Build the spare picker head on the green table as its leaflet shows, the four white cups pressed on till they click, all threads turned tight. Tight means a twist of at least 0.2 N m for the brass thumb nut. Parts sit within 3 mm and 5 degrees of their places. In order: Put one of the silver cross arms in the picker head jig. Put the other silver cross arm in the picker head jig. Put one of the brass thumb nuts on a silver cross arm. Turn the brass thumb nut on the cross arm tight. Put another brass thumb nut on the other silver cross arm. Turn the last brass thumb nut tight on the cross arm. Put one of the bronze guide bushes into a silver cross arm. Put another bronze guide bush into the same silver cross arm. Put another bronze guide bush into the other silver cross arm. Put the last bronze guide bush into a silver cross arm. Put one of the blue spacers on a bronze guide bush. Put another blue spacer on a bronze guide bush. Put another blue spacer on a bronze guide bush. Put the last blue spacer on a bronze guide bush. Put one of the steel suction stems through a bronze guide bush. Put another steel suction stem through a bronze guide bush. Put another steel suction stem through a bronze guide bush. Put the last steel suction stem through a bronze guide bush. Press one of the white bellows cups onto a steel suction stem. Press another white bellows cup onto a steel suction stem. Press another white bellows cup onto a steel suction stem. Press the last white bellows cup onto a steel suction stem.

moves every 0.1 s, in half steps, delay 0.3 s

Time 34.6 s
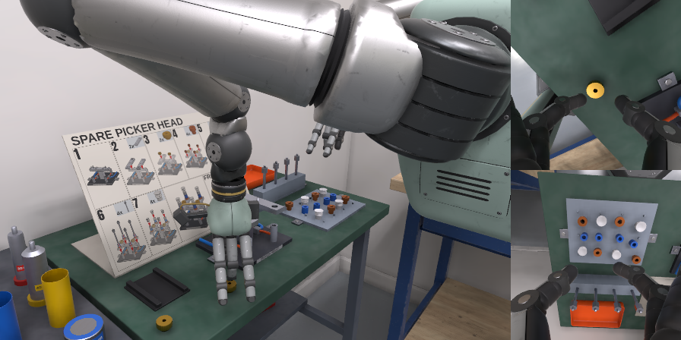C519 R557576503500600500445500417042t500468645i523602630m500529646r477602630e627479507 L492607404500600500479500598033t500532644i523399630m500481644r477399631e460495352

Lt500495500m500501500
Lt500497499i500497497m500507498r500502502
Lt500495498i500499500m500512496r500506505
Lt500493497i500503502m500514495r500506505
Li500505504m500512496r500506505
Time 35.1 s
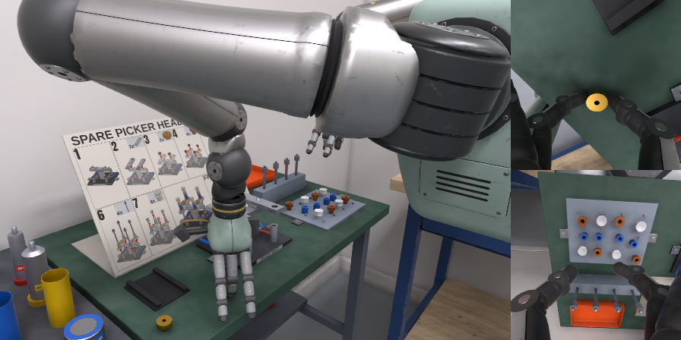C519 R557576503500600500445500417042t500468645i523602630m500529646r477602630e627479507 L492615404500600500479500598025t500523645i523402633m500481647r477397629e459503352

Lt500492498i500506505r500506505
Li500507505r500506505
L502498498i500505503r500507505
Li500503502
L502490498500498500500t500493498i500504502
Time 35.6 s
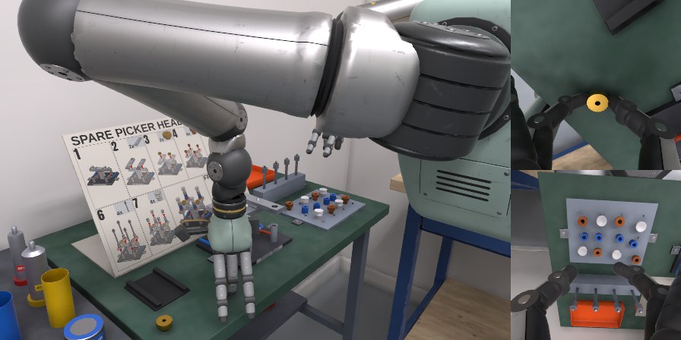C519 R557576503500600500445500417042t500468645i523602630m500529646r477602630e627479507 L493615404500600500479500598022t500523644i523406637m500484646r477404635e459503352

L500476498500492500500i500505503r500503502
L500458502500476500500
L500442510500454500500i500504502
L500436520500438498500
L500436531500432498500e512456513
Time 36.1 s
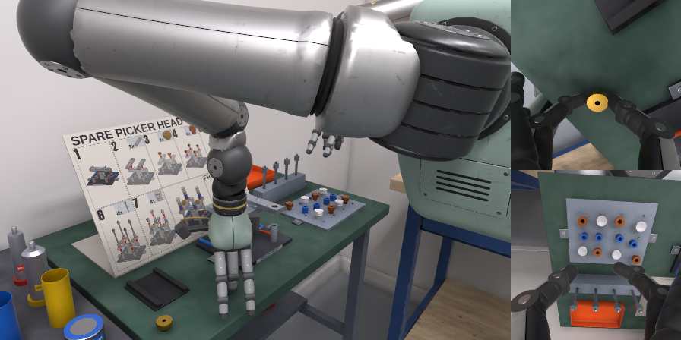C519 R557576503500600500445500417042t500468645i523602630m500529646r477602630e627479507 L493613404500600500476500597022t500523644i523414641m500483646r477412640e459502352

L498440540500430500500i500502501e515454526
L498444549500432500500e514466529
L499452553500432500500
L498454559500430500500
L498460561500430500500
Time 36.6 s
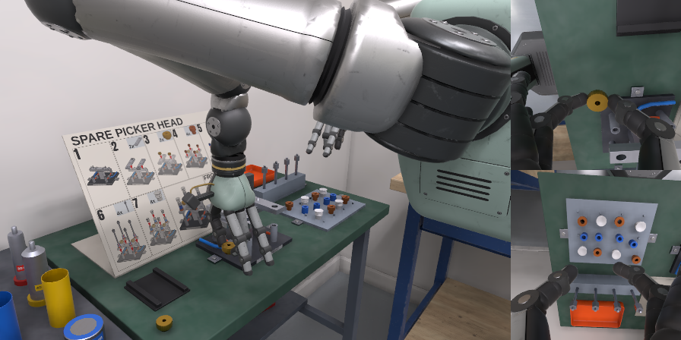C519 R557576503500600500445500417042t500468645i523602630m500529646r477602630e627478507 L492596411500600500429500570021t500523644i523418644m500483646r477413642e461492353

L497466565500430500500e519484549
L497472563500432500500e524478552
L499476565502434500500e530472553
L499484557502444500500e527482546
L498496538502458500500e515500534
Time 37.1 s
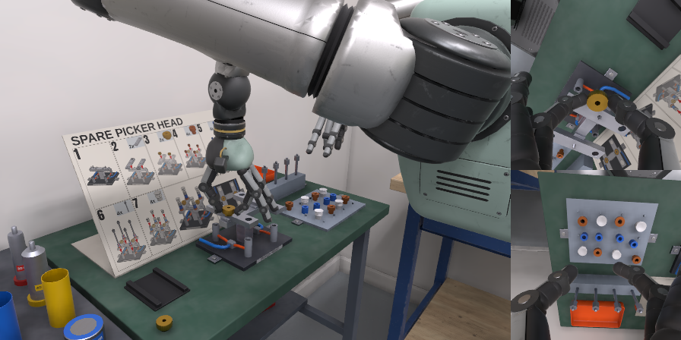C519 R557576503500600500445500417042t500468645i523602630m500529646r477602630e627479507 L491586426500600500402500518021t500523644i523419644m500483646r477413642e465487364

L498502520502476500500
L499500506
L500498498500498498500
L501498496
hold
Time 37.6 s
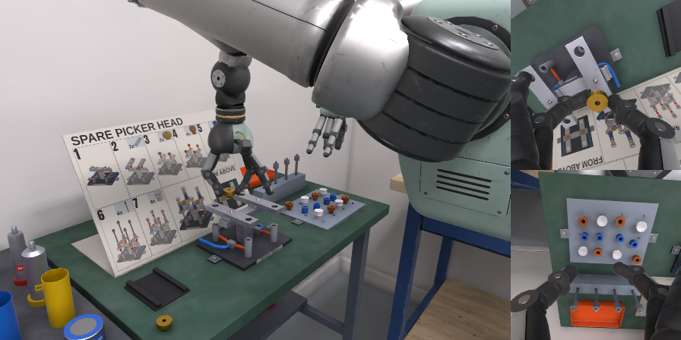C519 R557576504500600500445500417042t500468645i523602630m500529646r477602630e627478507 L490582441499600500406499467021t500523644i523419644m500483646r477413642e471484375

L501500496
L504504493502500500500
L506506491504500501500
L504506491
L504506491
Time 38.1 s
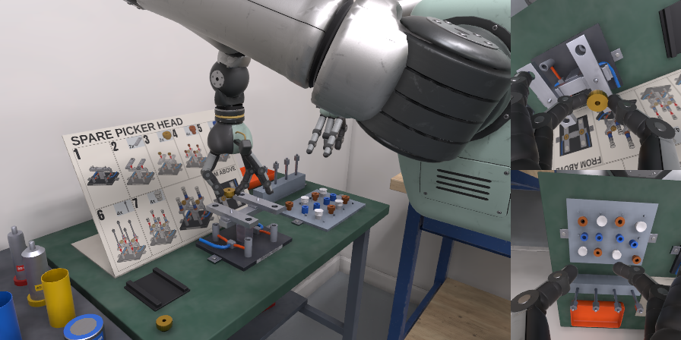C519 R557576503500600500445500417042t500468645i523602630m500529646r477602630e627478507 L490583441500600500406500466021t500523644i523419644m500483646r477413642e471484375

L504508493502500500500
L503508495
L503508495
L501508494
L501508496
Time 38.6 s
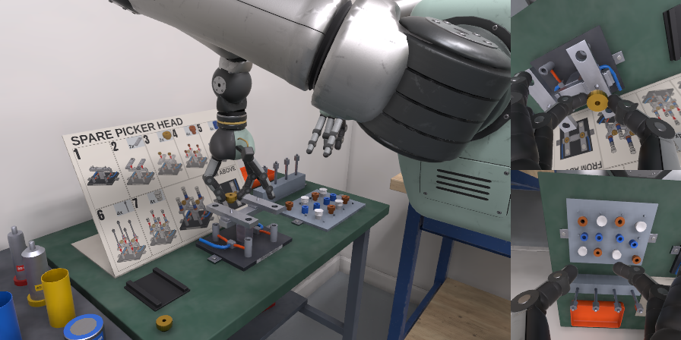C519 R557576503500600500445500417042t500468645i523602630m500529646r477602630e627478507 L491585440500600502406501466021t500523644i523419644m500483646r477413642e469485373

L500508498
L500508498
L501508496
L501506496
L501506496
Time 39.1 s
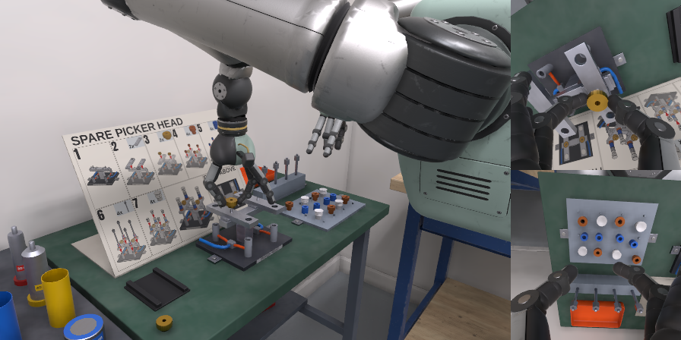C519 R557576503500600500445500417042t500468645i523602630m500529646r477602630e627478507 L492588439500600502406501466021t500523644i523419644m500483646r477413642e469487373

hold
L500500498
hold
hold
hold
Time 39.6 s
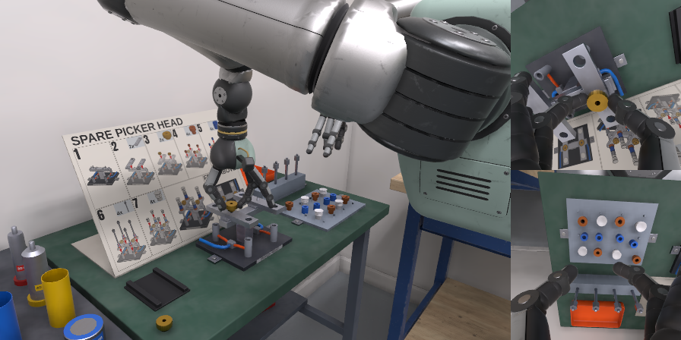C519 R557576503500600500445500417042t500468645i523602630m500529646r477602630e627478507 L492590439500600502406501466021t500523644i523419644m500483646r477413642e468488374

hold
L498496498498504500500
L496496499496514501500
L496496499496548501500
L498498498498582500500e511480506
L498498498500600500500
L498498498502602500500
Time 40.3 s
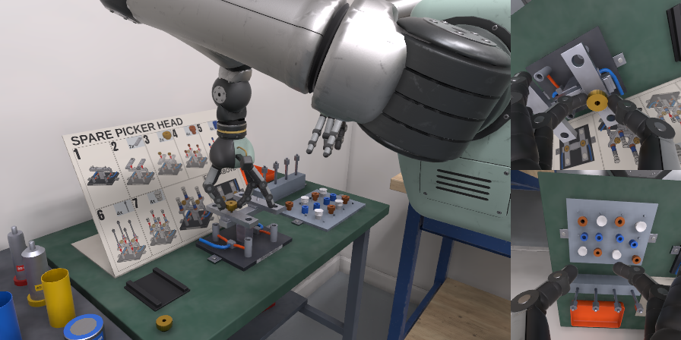C519 R557576503500600500445500417042t500468645i523602630m500529646r477602630e627478507 L491589439500600501405500468022t500523644i523419644m500483646r477413642e469488375

L498498498502602500500
L498498498500600502500e516476510
L500498500500600502500
L500498500500602500500
L500498498500604500500e515478507
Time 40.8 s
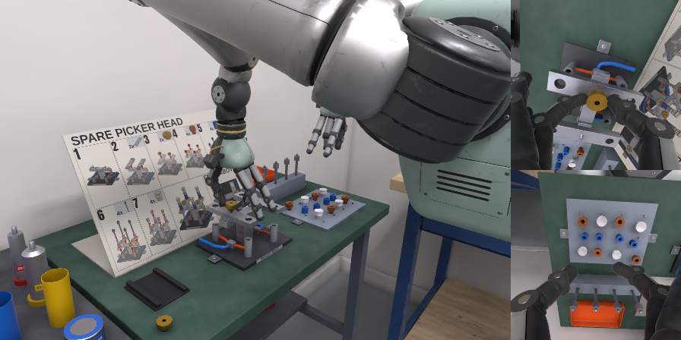C519 R557576503500600500445500417042t500468645i523602630m500529646r477602630e627478507 L491589439500600500417500556022t500522644i523419644m500483646r477413642e472483376

L500498498502602500500
L500498498502602500500
L502500498500602500500e505496505
L502498498500602500500
L502498498500602500500e500504502
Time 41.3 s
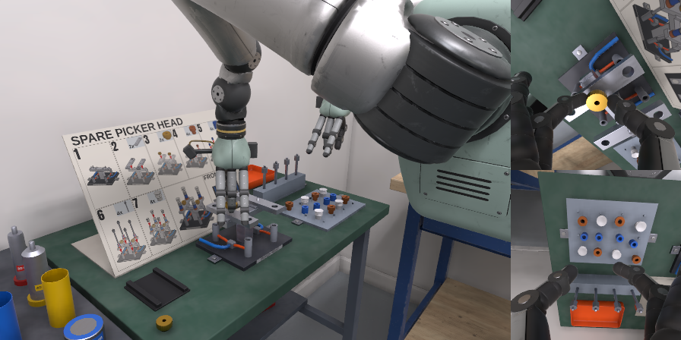C519 R557576503500600500445500417042t500468645i523602630m500529646r477602630e627478507 L491589439500600500498500600022t500522644i523419644m500483646r477413642e476476377

L502498498500604500500
L502500498500604500500e496508501
L503498496500602500500
L503498496500602500500
L503500496500602500500
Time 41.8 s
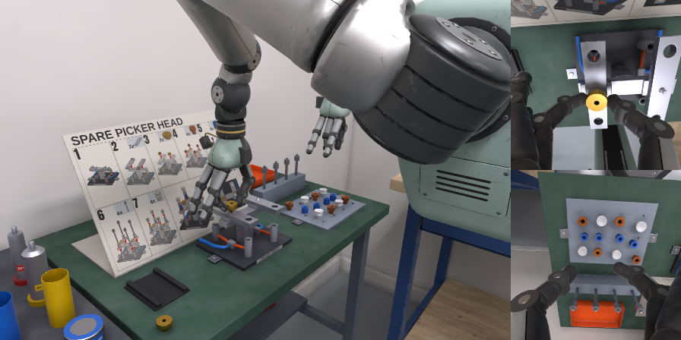C519 R557576503500600500445500417042t500468645i523602630m500529646r477602630e627479507 L491589440500600500581500559022t500522644i523419644m500483646r477413642e477475378

L503500496500594500500
L503498496500560500500
L503498496500522500500
hold
L501498494
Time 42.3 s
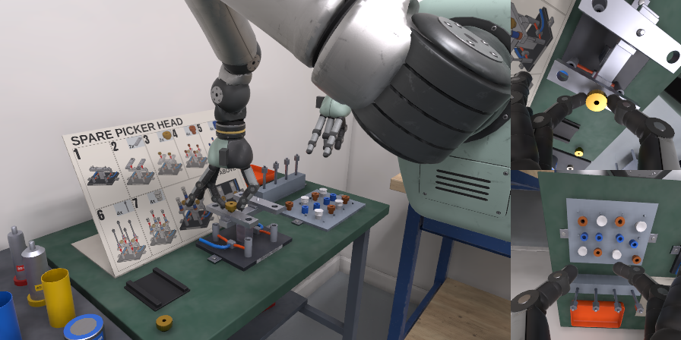C519 R557576503500600500445500417042t500468645i523602630m500529646r477602630e627478507 L491590440500600500595500469021t500522644i523419644m500482646r477413642e480472379

Lt500496499i500501500m500510497
L501498496500496500500t500499499m500504499
L501496496500488500500t500501500i500499500m500499500
L501496496500452500500i500499500
L501498496500416500500t500501500
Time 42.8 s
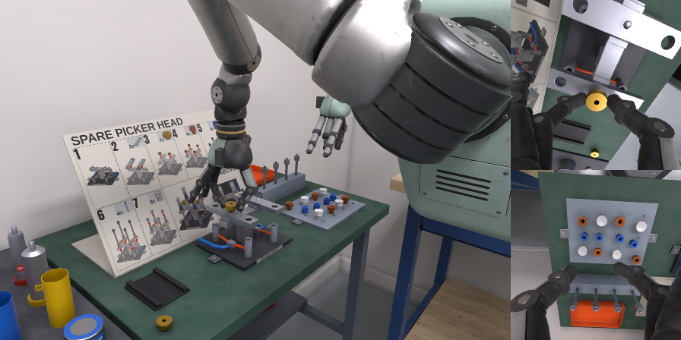C519 R557576503500600500445500417042t500468645i523602630m500529646r477602630e627478507 L491590440500600500591500459022t500522644i523420644m500482646r477413642e480471379

L501498496500398500500t500501500m500500499
L500498498500394500500t500503500m500498499
L500498498502394500500t500502500
L501498496502396500500t500501500
L501500496500398498500i500492495m500498500r500494496e486524497
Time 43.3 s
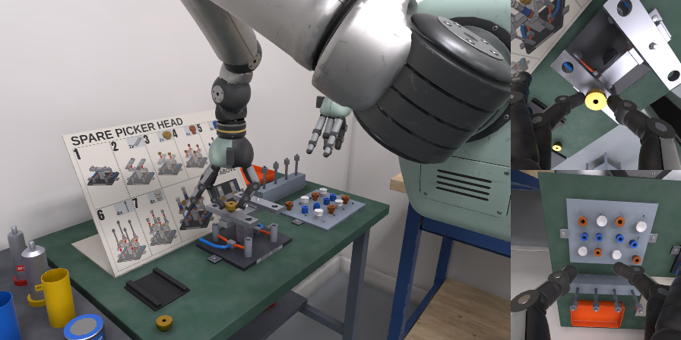C519 R557576503500600500445500417042t500468645i523602630m500529646r477602630e627478507 L491589440500600500599500512026t500523644i523419644m500480647r477413642e477475378

L500500498500396498500i500488493r500489492
L500500498500394500500i500487492r500489492
L500498498500396500500t500501501i500488492r500490492
L501498496500396500500e490520498
L501498496500396500500i500495496r500496496
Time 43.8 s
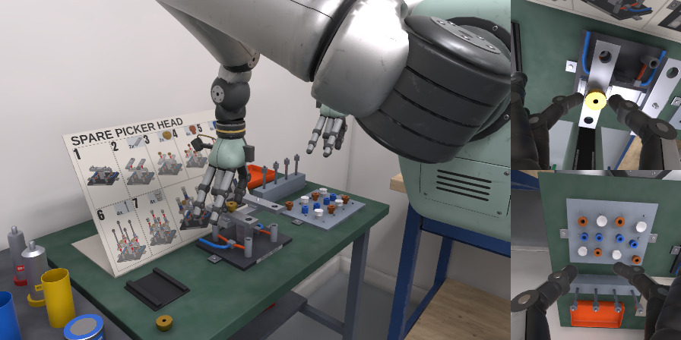C519 R557576503500600500445500417042t500468645i523602630m500529646r477602630e627479507 L491589440500600500544500590030t500525644i523413641m500477646r477409638e473481376

L500498498502398500500i500496497
L500498498502396500500i500496496r500498498
L499498496500394500500i500496496r500498498e494520501
L501500496500396500500e501504504
L502500498500396498500i500498498e503498505
